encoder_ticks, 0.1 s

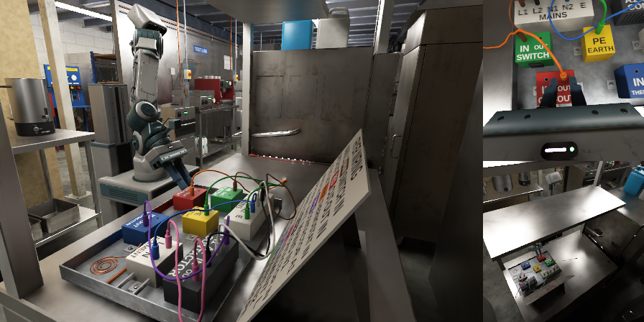R joints 23 11 -27 126 66 36 -102, 446 -277 93, 61 0 -79, 1 -100 0, 20. Torso joints 438. Base. Camera 865 -839 356, -39 88 -28, 91 41 1
2312,2174,1739,3481,2796,2458,887,20,438,0,0,2048

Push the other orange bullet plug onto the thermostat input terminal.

2299,2114,1713,3473,2678,2502,1040,20,438,0,0,2048
